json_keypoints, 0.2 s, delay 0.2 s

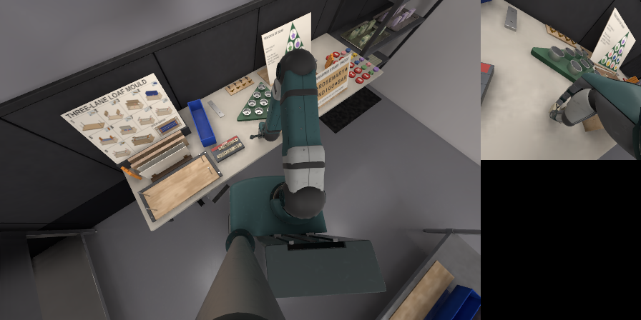R 511 26 23, 1 9 -100, 99 -10 0, 4, tips 16 33 124, 16 60 125, 6 43 73. Base. Head -3 68. Camera -3 170 893, 37 -2 -93, -5 -100 0
{"arm": {"points": [509.6, 15.8, 142.6, 498.8, 27.4, 23.0, 522.8, 25.0, 23.0], "thumb": [15.5, 32.9, 124.2], "index": [15.7, 60.4, 125.5], "middle": [6.1, 43.5, 73.2]}, "base": [0.0, 0.0, 0.000], "head": [-0.046, 1.187]}

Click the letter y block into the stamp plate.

{"arm": {"points": [506.0, 23.6, 179.9, 497.1, 34.8, 60.3, 517.0, 33.2, 60.3], "thumb": [19.0, 64.3, 110.3], "index": [21.6, 30.5, 110.5], "middle": [6.1, 43.5, 69.0]}}
